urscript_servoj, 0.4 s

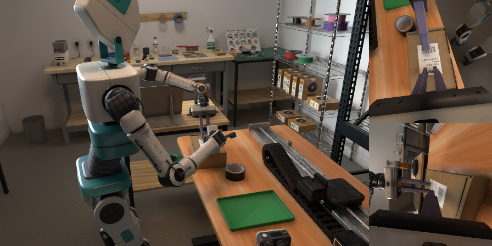R joints 24 14 -32 86 -107 56 34, 516 57 119, 25 86 -44, -12 -42 -90, 0. L joints 80 31 -100 66 -65 66 -81, 535 132 98, -12 -41 -91, -96 28 0, 20. Torso joints 388. Base. Camera -122 -1246 825, 33 86 -39, 93 -38 -3
servoj([0.4185, 0.2479, -0.5544, 1.4983, -1.8621, 0.9725, 0.5916]) # right
rq_move(255) # right
servoj([1.3994, 0.5476, -1.7474, 1.1439, -1.1429, 1.1570, -1.4087]) # left
rq_move(215) # left
set_torso([0.388])
set_base([0.000, 0.000, 0.0000])

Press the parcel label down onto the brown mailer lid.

servoj([0.4452, 0.1921, -0.5940, 1.3990, -1.8943, 0.9363, 0.5680]) # right
rq_move(254) # right
servoj([1.3950, 0.5434, -1.7494, 1.1363, -1.1437, 1.1574, -1.4119]) # left
rq_move(214) # left
set_base([0.000, 0.000, -0.0001])
